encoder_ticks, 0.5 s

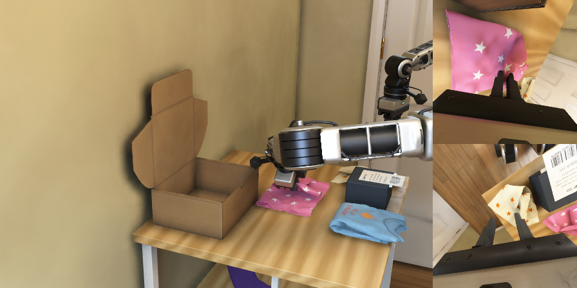R joints 125 51 -125 124 -76 72 -115, 358 -199 146, 0 0 -100, 0 100 0, 41. L joints 84 49 -105 98 107 -36 54, 486 109 50, 19 -61 -77, 24 -73 64, 8. Torso joints 358. Base. Camera -257 1237 652, 64 -69 -34, -74 -68 0
3465,2624,621,3462,1182,2868,735,41,3007,2602,850,3161,3266,1638,2660,8,358,0,0,2048

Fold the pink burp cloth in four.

3465,2624,621,3462,1182,2869,735,41,2921,2638,887,3145,3329,1686,2528,5,359,0,0,2048
